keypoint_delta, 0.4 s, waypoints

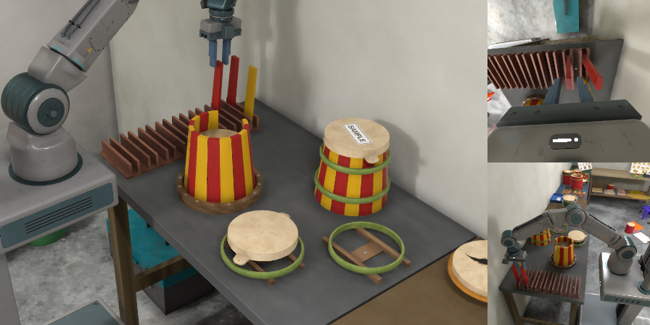R -64 883 1890, -5 99 -11, 79 11 60, 32. Camera 1071, 0 54 84, 100 -1 0

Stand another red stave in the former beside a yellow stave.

R499527496500501502500500502
